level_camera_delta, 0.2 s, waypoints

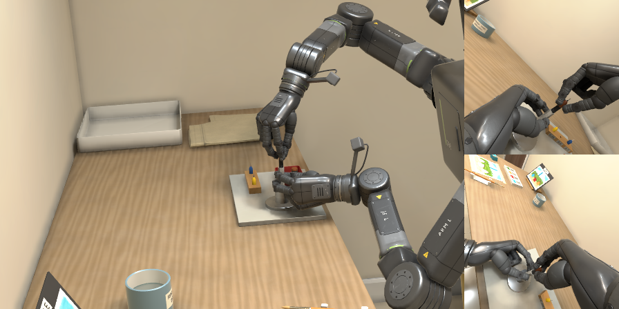R 77 600 1675, 0 100 0, -73 0 -69, 2, tips 15 37 125, 24 54 126, 6 55 126, -10 40 66, -21 39 60. L 78 658 1667, -56 9 83, 83 0 56, 6, tips 15 -35 124, 25 -56 126, 5 -57 125, -10 -43 56, -22 -42 51. Base. Camera 741, -2 34 94, 100 6 0

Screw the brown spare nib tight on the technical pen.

R501501500500511500498t501505498i499498499m500498498r500500499l501500498 L500500500500500500494t502479492i497514494m500509496r500501500l501502501 B499499500
